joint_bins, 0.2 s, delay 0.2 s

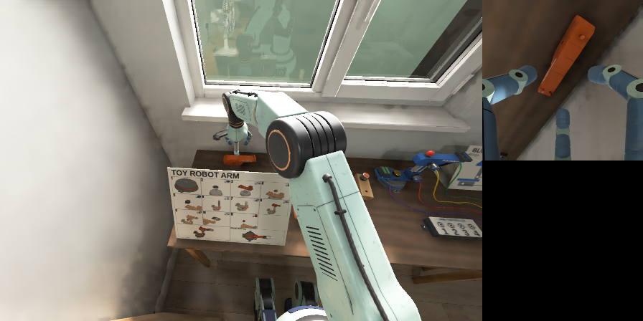R joints -25 46 60 -9 59 27, 596 266 148, 12 0 -99, 99 2 12, 64, tips 0 -40 146, 34 20 146, -34 20 146. Torso joints 202. Base. Camera 52 215 724, 62 4 -78, 6 -100 0

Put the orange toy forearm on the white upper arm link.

129 135 123 128 126 128 115 128 128 128 128 128 128 128 128 128 128 128 128 128
